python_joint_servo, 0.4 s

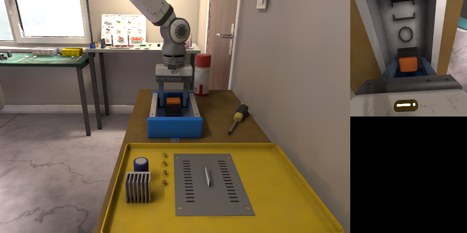R joints -48 62 71 0 48 -63, 510 492 42, -1 -1 -100, -94 -35 1, 64. Torso joints 506. Camera 754 -218 332, -29 86 -41, 95 32 2
arm.servo_j([-0.830, 1.080, 1.235, 0.001, 0.835, -1.102])
arm.gripper.move(0.064)
torso.move(0.506)

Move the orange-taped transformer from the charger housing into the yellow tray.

arm.servo_j([-0.830, 1.084, 1.236, 0.001, 0.829, -1.102])
arm.gripper.move(0.024)
